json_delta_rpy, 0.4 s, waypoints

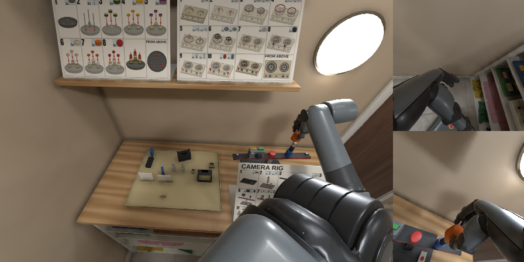R 198 -727 1197, -1 -3 -100, 57 -82 2, 32, tips 17 21 124, 26 69 124, 6 70 125, -13 40 65. L 245 303 726, 26 -76 -60, -49 -64 59, 96, tips 17 13 122, 29 -106 123, 6 -107 125, -18 -107 121. Base. Head -40 42. Camera 114 -54 1656, 57 -48 -67, -64 -77 0

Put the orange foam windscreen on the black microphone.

{"right": {"position": {"x": -5.2, "y": -10.4, "z": 0.9}, "rotation": {"roll": -0.4, "pitch": -0.4, "yaw": 0.7}, "grip": 0.31, "thumb": {"thumb_x": 0.1, "thumb_y": 1.6, "thumb_z": -0.3}, "index": {"index_x": 0.3, "index_y": -0.1, "index_z": -0.4}, "middle": {"middle_x": 0.0, "middle_y": -0.4, "middle_z": -0.9}, "ring": {"ring_x": -0.1, "ring_y": -0.2, "ring_z": -0.6}}, "left": {"position": {"x": 0.3, "y": 0.2, "z": -0.2}}}
